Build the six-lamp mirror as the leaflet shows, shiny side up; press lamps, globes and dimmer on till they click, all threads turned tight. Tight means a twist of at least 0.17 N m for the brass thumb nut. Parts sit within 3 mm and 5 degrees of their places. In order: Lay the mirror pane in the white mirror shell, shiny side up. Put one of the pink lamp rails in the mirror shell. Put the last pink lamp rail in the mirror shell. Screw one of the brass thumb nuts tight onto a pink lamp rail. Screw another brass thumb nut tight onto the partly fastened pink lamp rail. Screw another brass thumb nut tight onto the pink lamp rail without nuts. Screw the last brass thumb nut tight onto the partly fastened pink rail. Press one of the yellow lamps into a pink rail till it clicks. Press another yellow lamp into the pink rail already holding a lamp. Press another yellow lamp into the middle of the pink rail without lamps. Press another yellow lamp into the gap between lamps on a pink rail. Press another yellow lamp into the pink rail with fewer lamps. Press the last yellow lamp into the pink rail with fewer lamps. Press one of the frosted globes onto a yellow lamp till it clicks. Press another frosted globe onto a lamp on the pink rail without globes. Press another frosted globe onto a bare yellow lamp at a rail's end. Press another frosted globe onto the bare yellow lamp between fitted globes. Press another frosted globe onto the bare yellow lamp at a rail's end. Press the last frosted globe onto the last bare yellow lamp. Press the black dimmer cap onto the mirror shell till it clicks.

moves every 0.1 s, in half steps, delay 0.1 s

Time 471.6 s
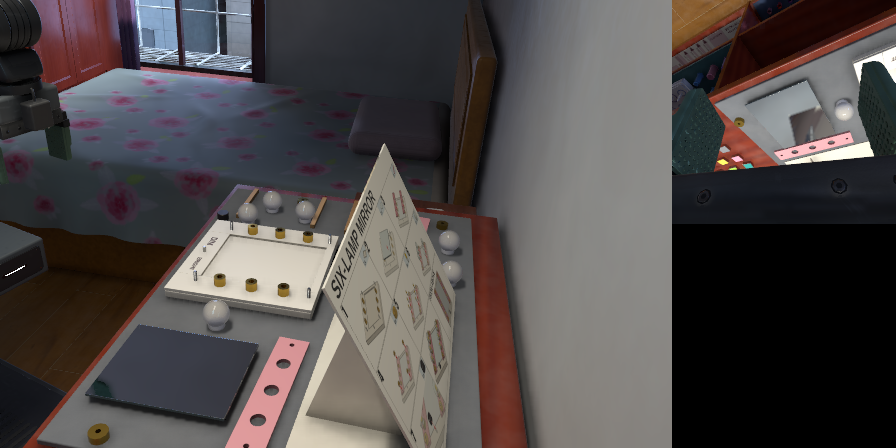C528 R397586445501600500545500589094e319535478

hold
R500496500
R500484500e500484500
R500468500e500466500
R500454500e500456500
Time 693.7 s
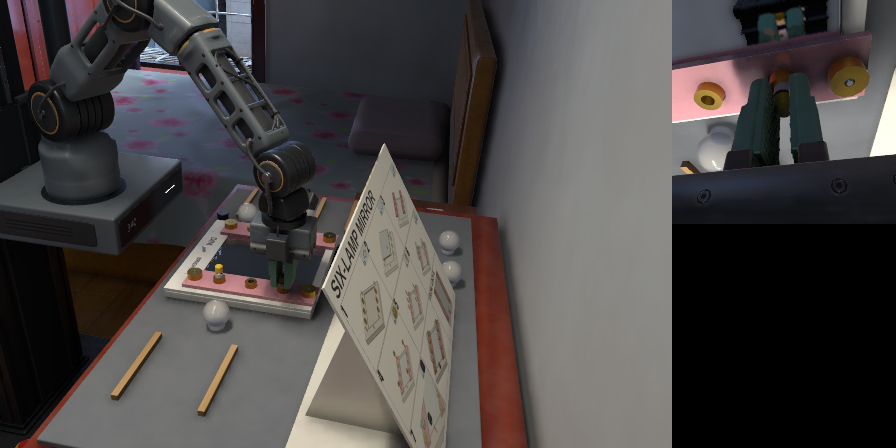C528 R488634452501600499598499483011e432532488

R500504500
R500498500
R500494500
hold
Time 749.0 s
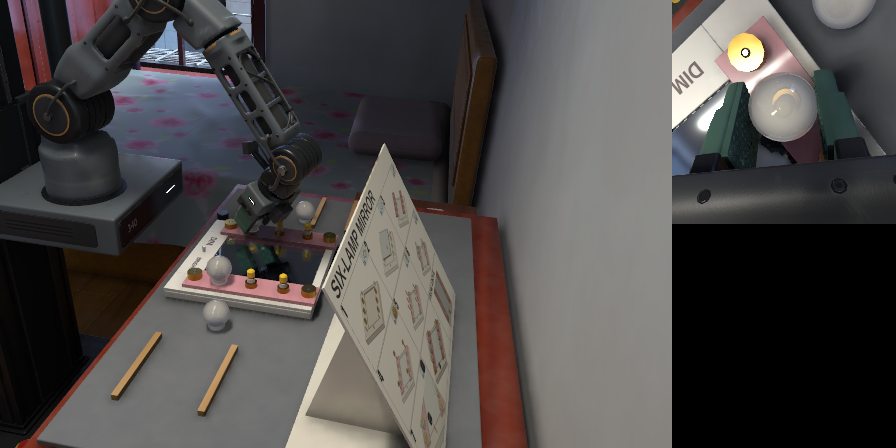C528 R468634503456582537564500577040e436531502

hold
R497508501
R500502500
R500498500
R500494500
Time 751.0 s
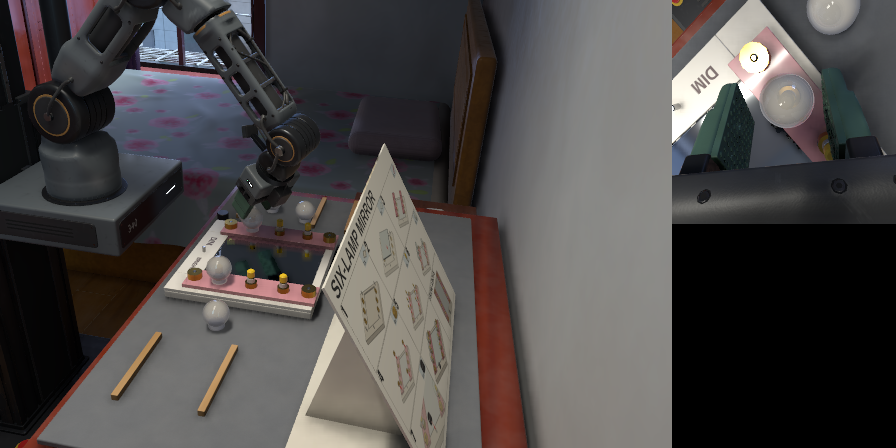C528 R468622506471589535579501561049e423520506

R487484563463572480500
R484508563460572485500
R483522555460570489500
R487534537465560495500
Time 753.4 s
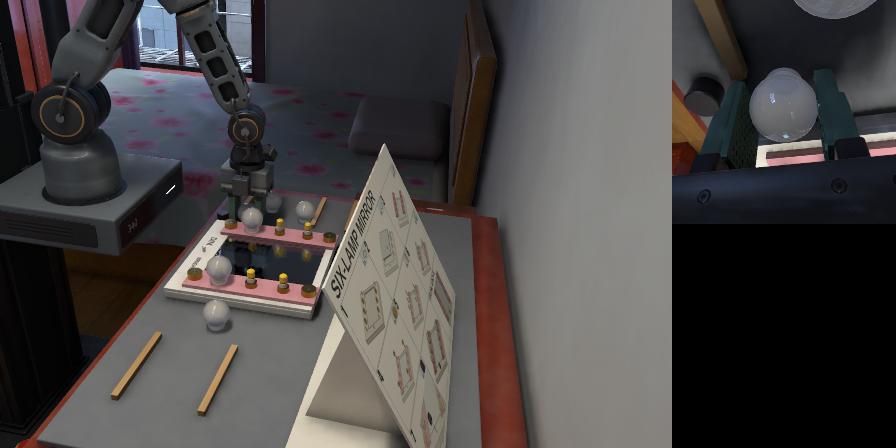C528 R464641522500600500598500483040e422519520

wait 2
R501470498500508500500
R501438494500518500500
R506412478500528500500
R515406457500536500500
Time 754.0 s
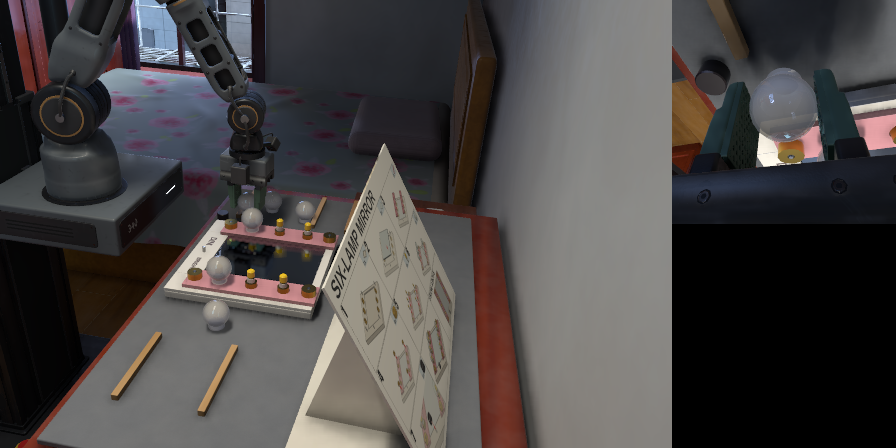C528 R465628519500600500595500468040e412514519

R527424430500540500500
R533452408499540502500
R538478392499540502500
R540492386497540501500
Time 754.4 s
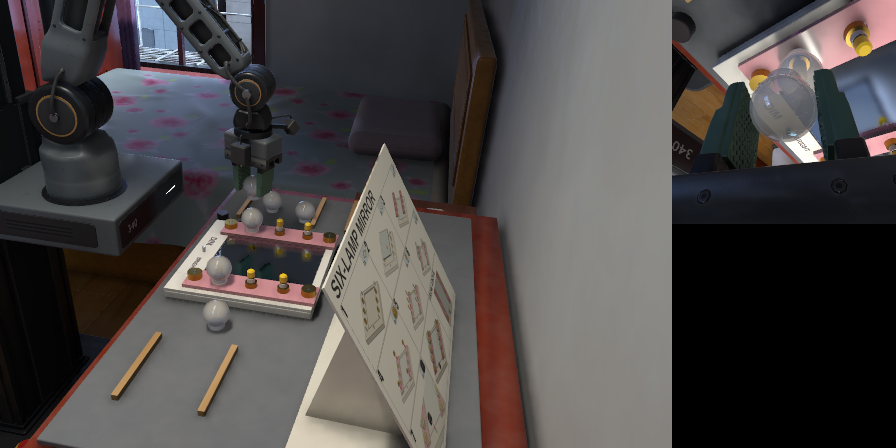C528 R471618503500600501583500445040e409513513

R538500385498540499500
R538502385498540499500
R539502383500540500500
R541504384499540502500
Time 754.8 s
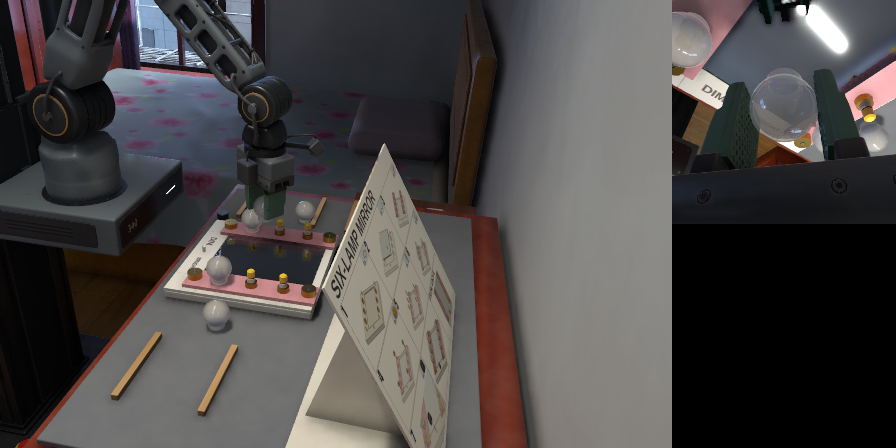C528 R479618478500600501564500423040e417517504

R539508383497540501500
R537512391497538501500
R528522416498532499500
R519530446498524499500
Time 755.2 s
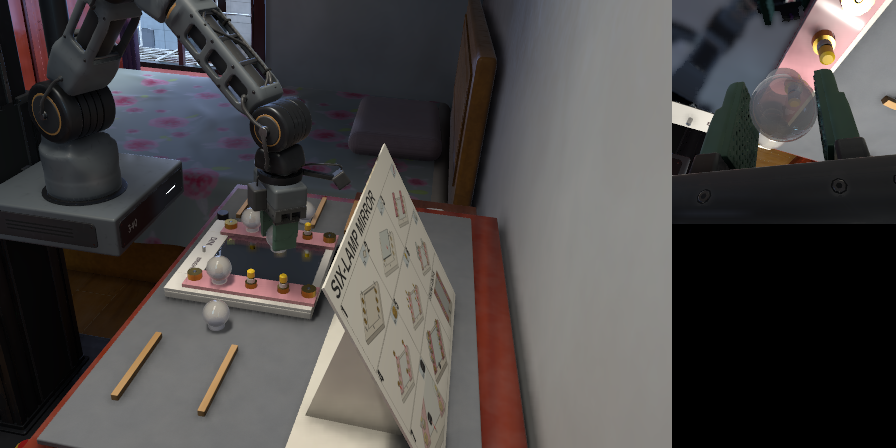C528 R486620457500600500541501409040e425525493

R511524471498514499500
R506514483500508500500
R502508492
hold
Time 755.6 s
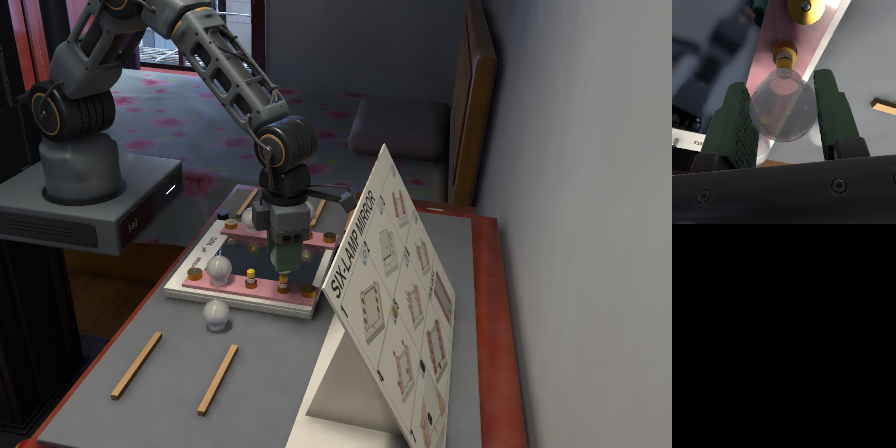C528 R488624452500600500534500406040e428529490

hold
R500500500
R500502500
R499514502
R499526502
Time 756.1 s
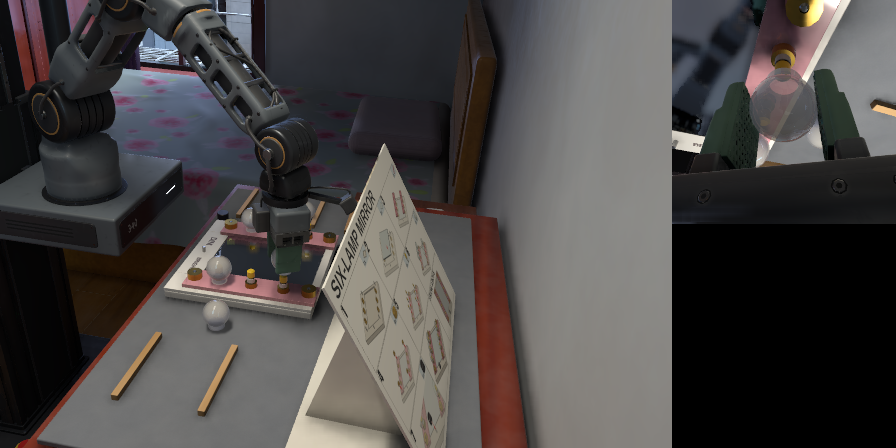C528 R488626453500600500534500406040e428529490

R499532502
R500528500
R500520500
R500512500
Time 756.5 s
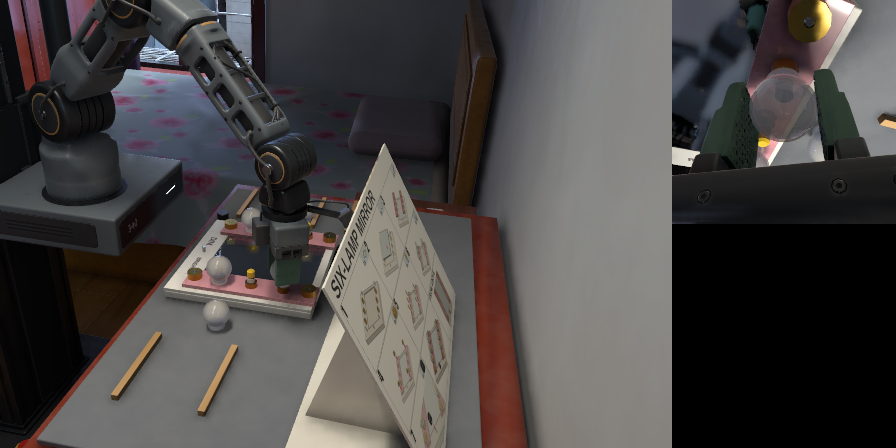C528 R488631453500600500534500406040e431531489

R500510500
R500510500
hold
hold
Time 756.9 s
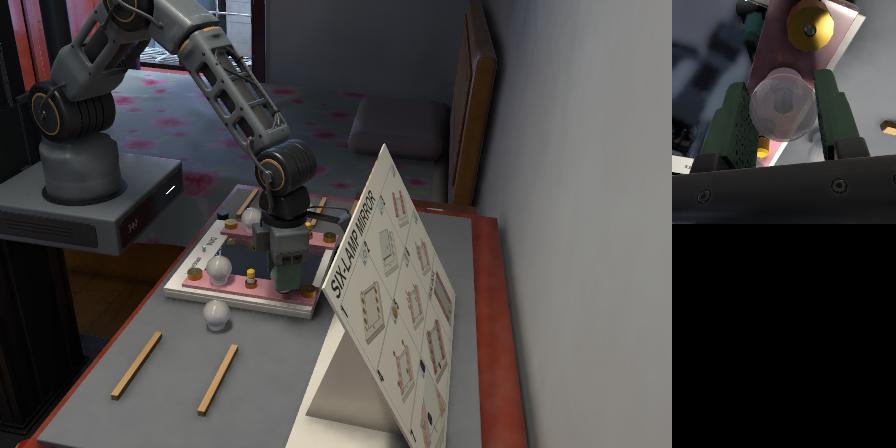C528 R488633453500600500534500406040e431532488

hold
R500506500
R500512500
R500514500
R500518500
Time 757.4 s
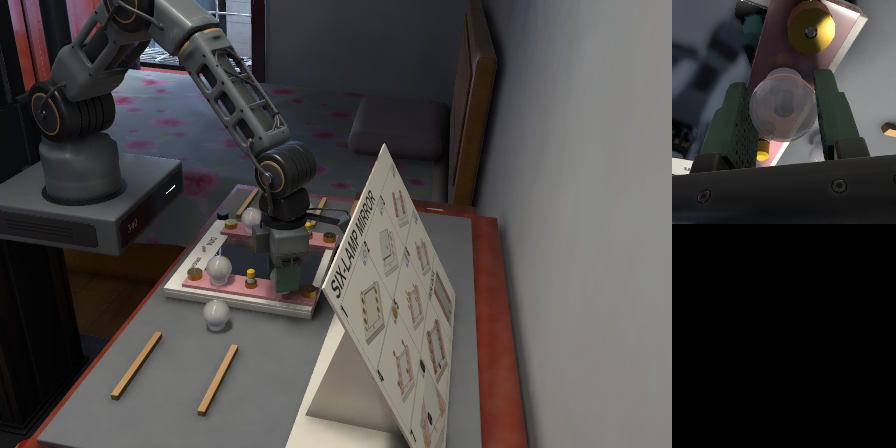C528 R488633453500600500534500406040e431532488

R500518500500500500500
hold
R499510502
R500504500
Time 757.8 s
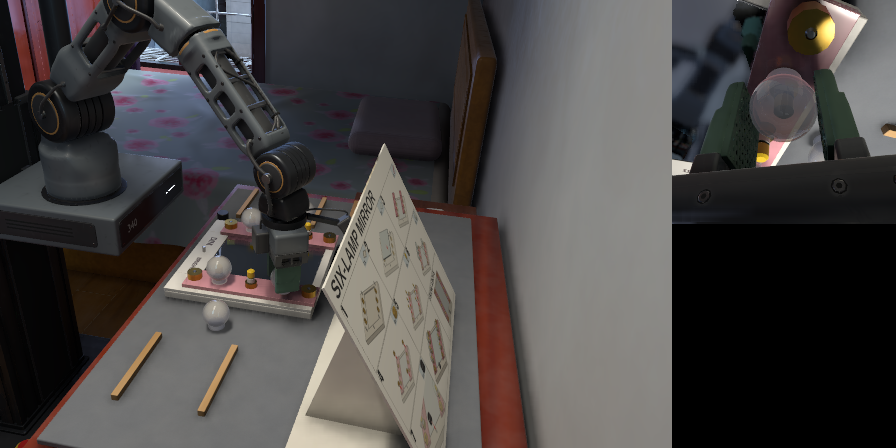C528 R488634453500600500534500406040e431532488

R500498500
R500494500
hold
hold
R500496500500500500510
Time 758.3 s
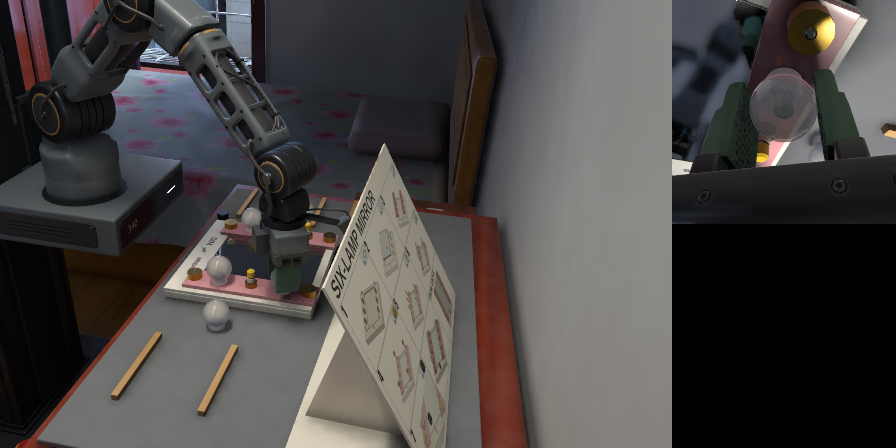C528 R488634453500600500534500406040e431532488

R500498500500500500509
hold
R499500502
hold
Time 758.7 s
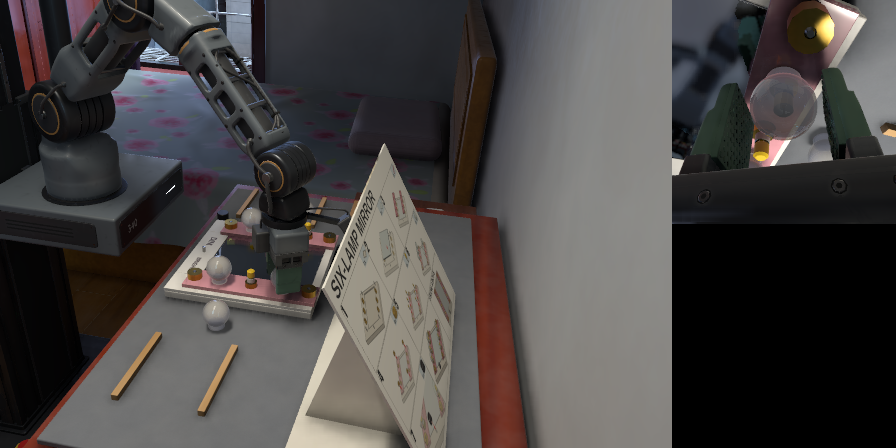C528 R488633453500600500534500406049e431532488

hold
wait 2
R500470500
R493444496500500500505
R464456475
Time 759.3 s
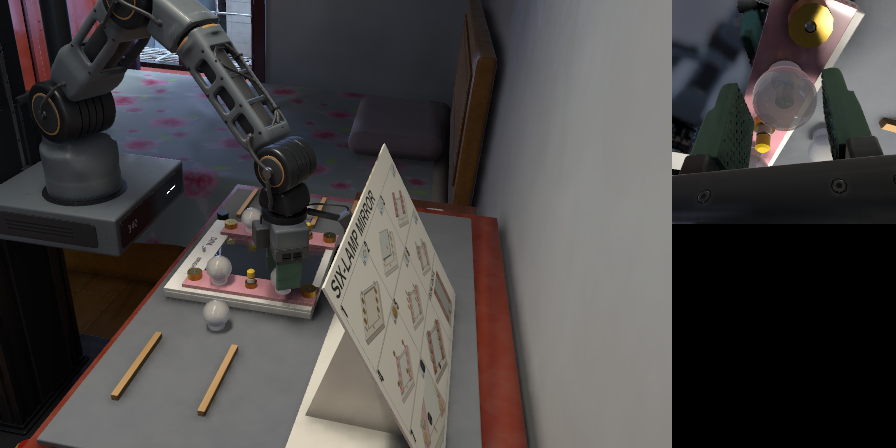C528 R487626452500600500534500406049e429529489

R430490454
R411508443500500500497
R410510444
R428510456
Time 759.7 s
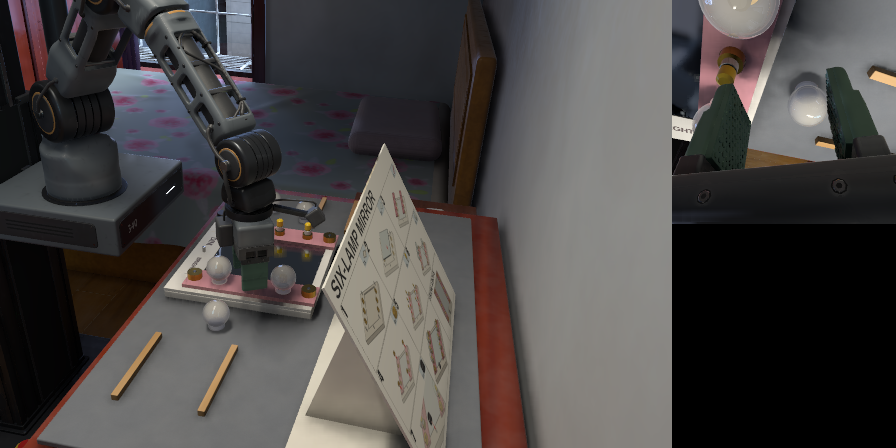C528 R471627442501600500534500406054e420526486

R453510469
R471510482499500502506
R481508488
R490504494
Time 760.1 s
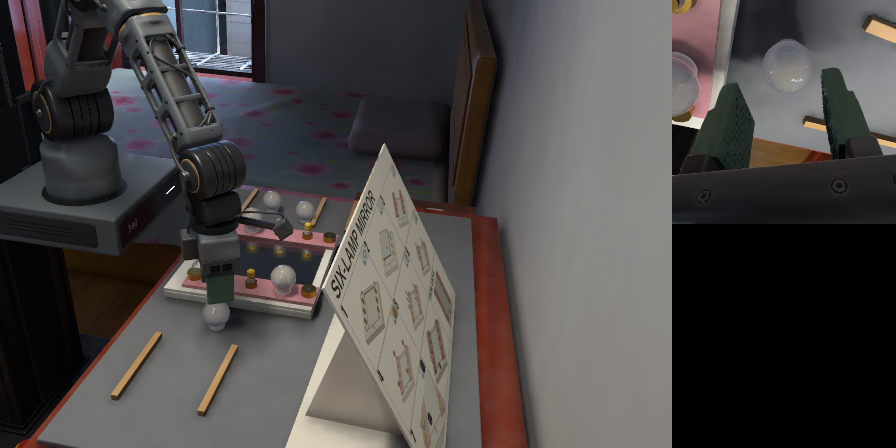C528 R463629437500600500534500406049e418525483

hold
hold
hold
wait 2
R503516499
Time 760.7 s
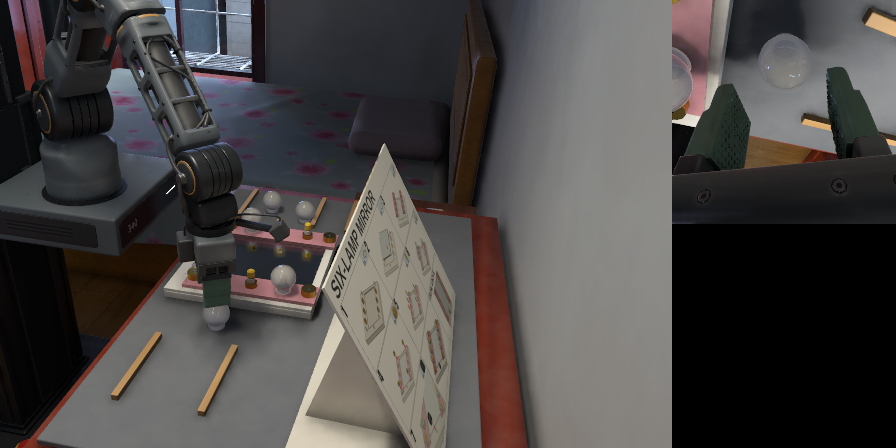C528 R463629436500600499534499406055e418525483

R504536498
R501550498
R500550500
R499538502
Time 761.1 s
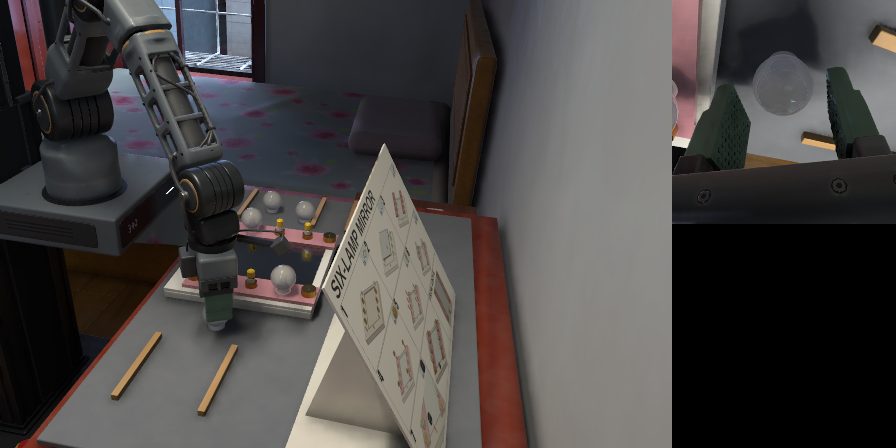C528 R463638436500600500534500406055e421530480

R500522500500500500477
hold
hold
hold
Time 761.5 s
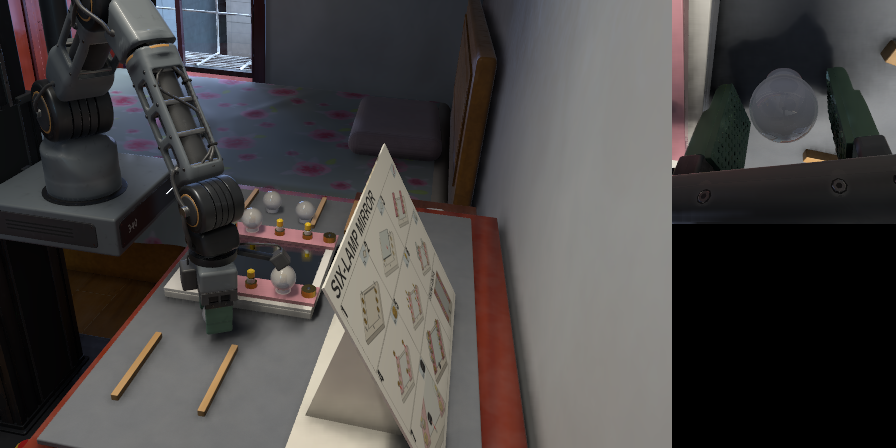C528 R463641436500600500534500406043e422531479

hold
hold
hold
hold
R502476501
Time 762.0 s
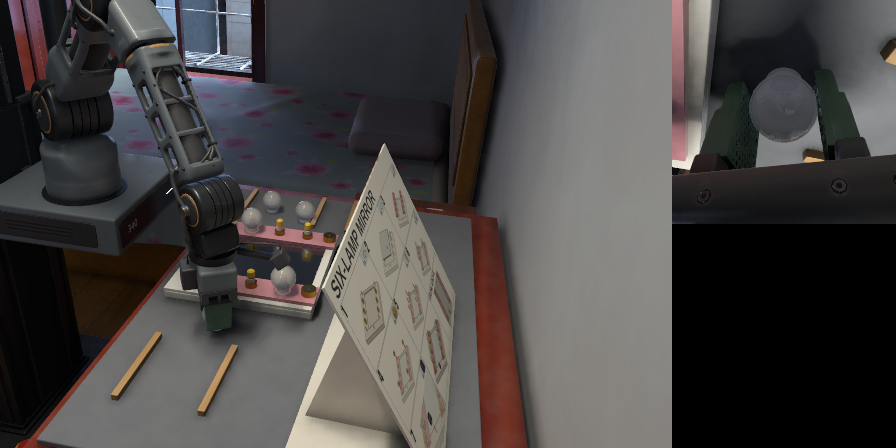C528 R463641436500600500534500406041e422531479

R504450505
R513430520
R522428537
R535442557
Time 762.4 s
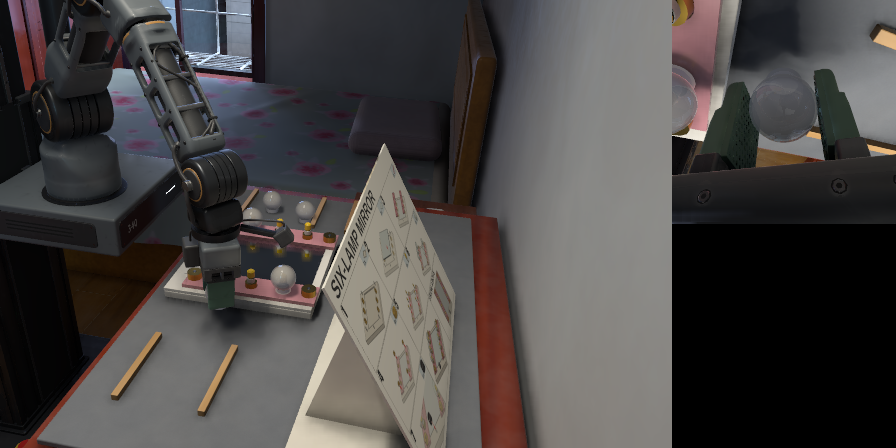C528 R466627442500600499534499406041e418525485

R542466568
R539488562
R527498545
R515502528
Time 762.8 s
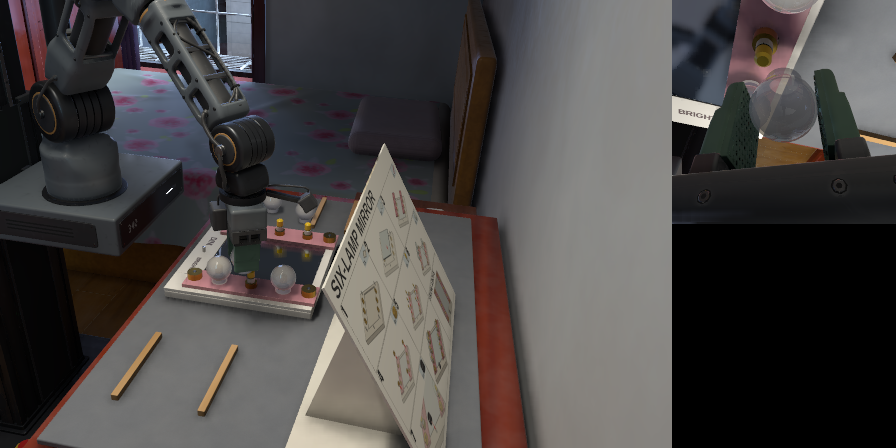C528 R473624453500600499534500406041e420522492

R509502515
hold
hold
hold
R500514500
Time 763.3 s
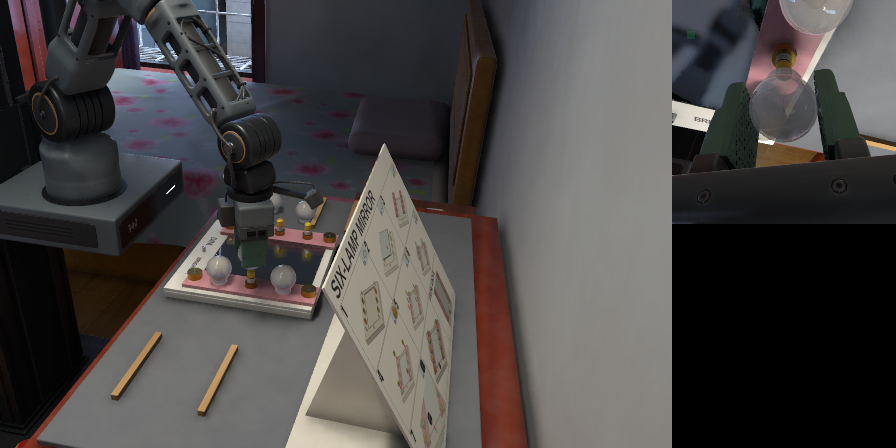C528 R474624455500600500534500406041e420522493

R499528502
R499534502
R500528500
R500520500
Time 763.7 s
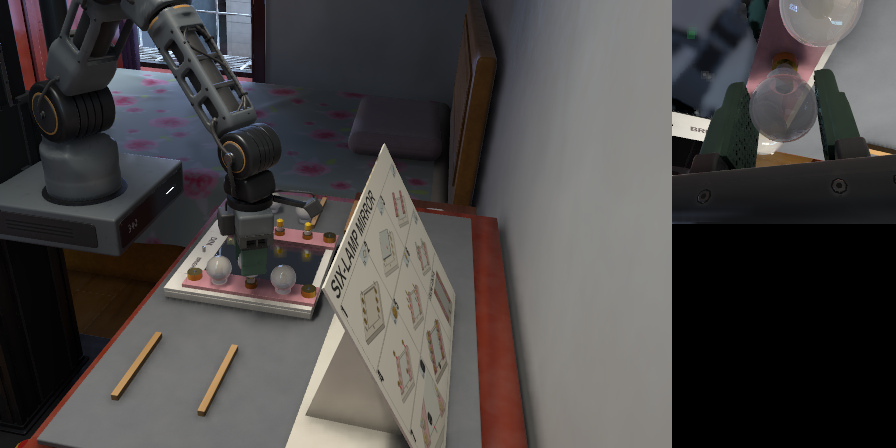C528 R474630455500600500534500406041e423524491

R500512500
R500510500
R500510500
hold
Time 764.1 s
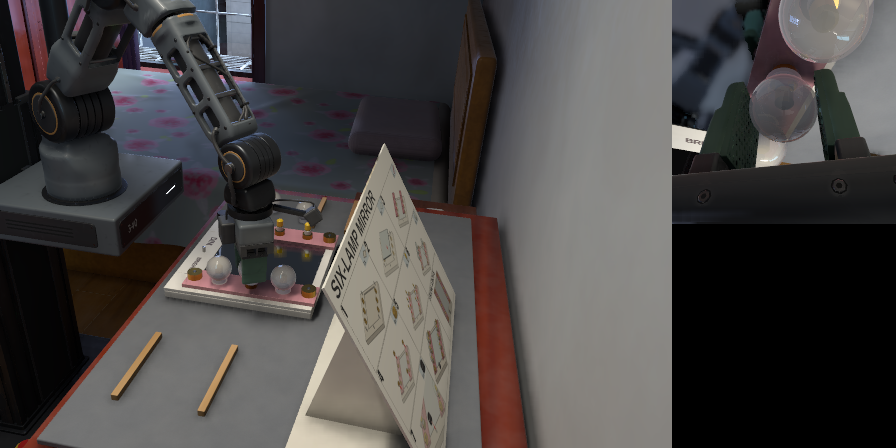C528 R474633455500600500534500406041e424525490

R500502500
hold
hold
R500504500
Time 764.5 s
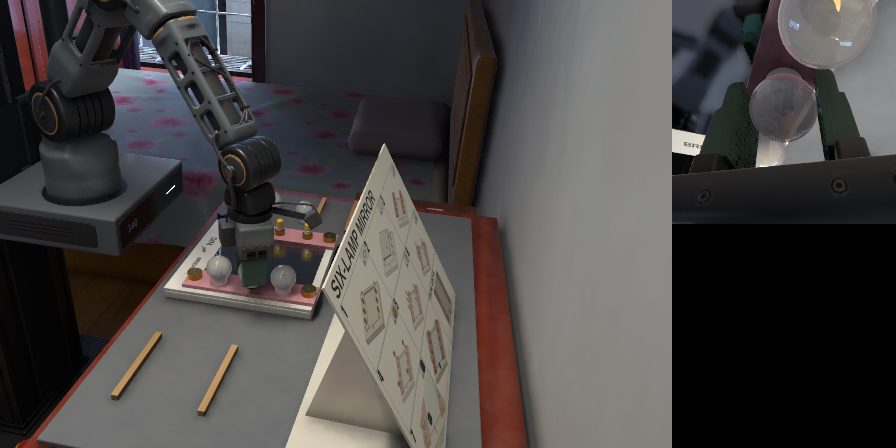C528 R474633455500600500534500406041e424526490

R500510500
R500514500
R500518500
hold
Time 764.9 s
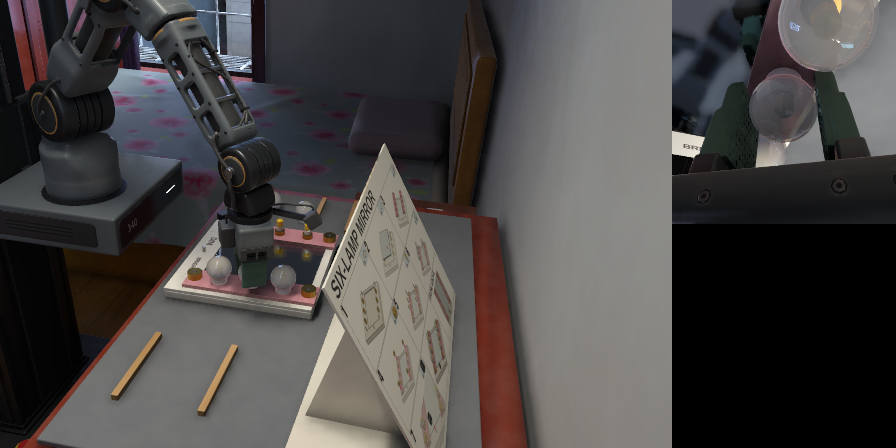C528 R474634455500600500534500406041e424526490

hold
R502510501
R502504501
R502498501
R502494501
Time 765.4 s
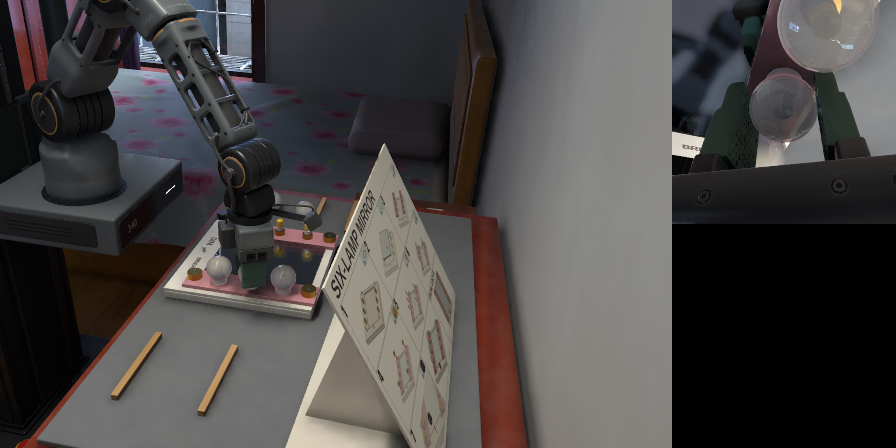C528 R474634455500600500534500406041e424526490

hold
hold
R502496501500500500510
R502498501500500500509
R502500501
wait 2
